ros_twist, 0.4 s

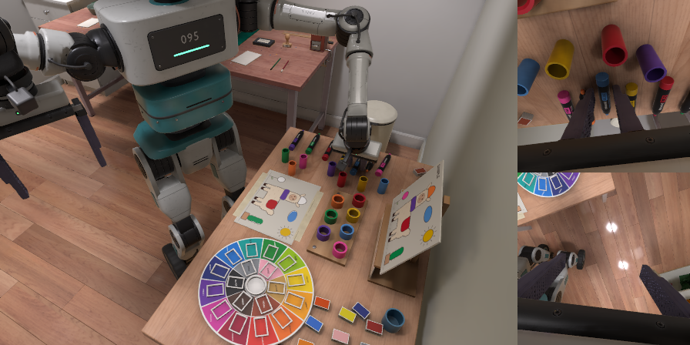R 336 -381 337, 0 0 -100, 0 -100 0, 128. L 456 371 27, -20 45 -87, -90 -44 -3, 31. Base. Camera 912 -332 759, -59 41 -70, 59 81 -2

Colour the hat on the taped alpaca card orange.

right_twist: {linear: {x: 0.000, y: 0.000, z: 0.000}, angular: {x: 0.00, y: 0.00, z: 0.00}}
right_gripper: {position: 0.128}
left_twist: {linear: {x: -0.001, y: 0.046, z: 0.055}, angular: {x: -0.20, y: -0.70, z: 1.34}}
left_gripper: {position: 0.038}
cmd_vel: {linear: {x: 0.000, y: 0.000}, angular: {z: 0.000}}
